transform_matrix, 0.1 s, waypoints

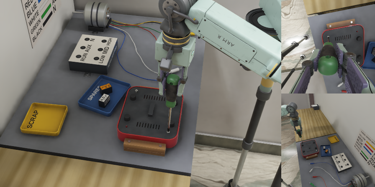R 517 159 224, 0 0 -100, 90 -43 0, 31. Base. Camera 659 885 886, -6 -73 -68, -100 8 0
matrix: 0.434 0.901 0.002 0.517 0.901 -0.434 0.000 0.159 0.001 0.002 -1.000 0.224; gripper: 0.031
base: 0.000 0.000 0.000

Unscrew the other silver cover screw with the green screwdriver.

matrix: 0.969 0.245 0.001 0.517 0.245 -0.969 0.000 0.160 0.001 0.001 -1.000 0.224; gripper: 0.000
